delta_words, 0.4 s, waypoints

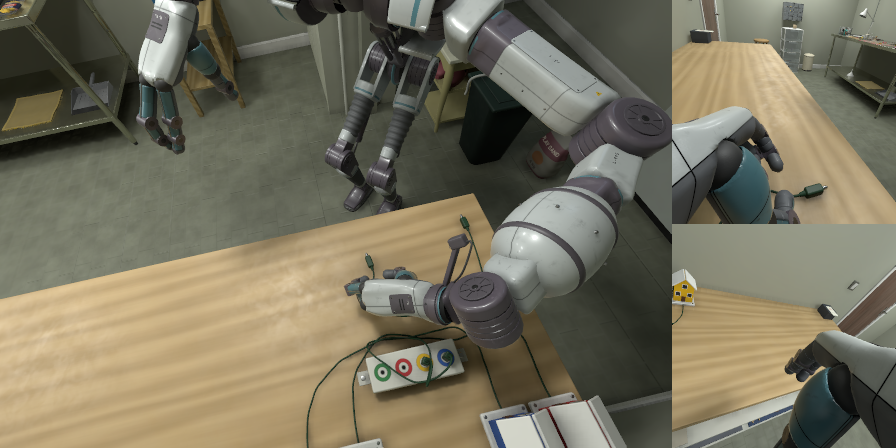R -268 368 441, 0 100 0, -56 0 -83, 119, tips 21 -14 152, 30 130 154, 6 130 155. L 25 646 234, -15 81 57, 97 0 25, 15, tips 24 -33 133, 26 -82 135, 9 -55 93. Base. Camera 1540, -8 87 49, 100 9 0

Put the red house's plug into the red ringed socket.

R right 0t500500500 L left 7 down 10 away 30 tipaway 0 open 1t500500500i500500500m500500500 B500500500
